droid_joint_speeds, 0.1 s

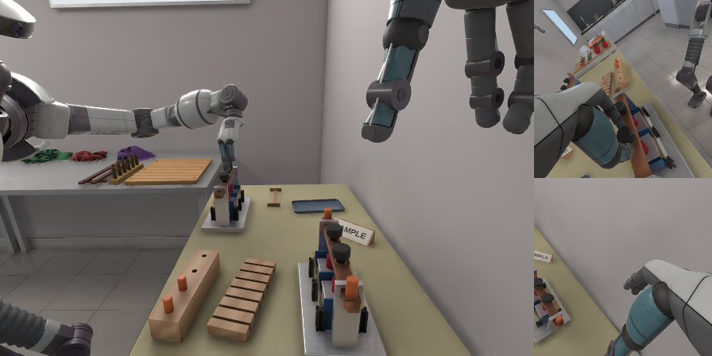R joints 23 110 19 91 105 -64 8, 680 -611 431, 0 0 -100, 100 0 0, 119, tips 21 -14 152, 30 130 154, 6 130 155. L joints 102 49 -64 98 113 -87 -64, 677 174 177, 1 -1 -100, 37 93 0, 15, tips 22 -34 153, 23 -82 154, 9 -55 79. Torso joints 405. Base. Camera 446 -784 461, 35 88 -32, 93 -37 -2

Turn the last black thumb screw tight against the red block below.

[0.02, 0.00, 0.00, 0.00, 0.00, -0.01, 0.00, 0.00, 0.000, 0.000, 0.000, 0.000, 0.000, 0.000, 0.000, 0.000, 0.000, 0.27, -0.38, -0.31, -0.37, 0.18, -0.99, -1.47, 1.00, 0.000, 0.051, 0.005, -0.009, -0.055, 0.010, 0.000, 0.000, 0.000, -0.006, 0.000, 0.000, 0.00]
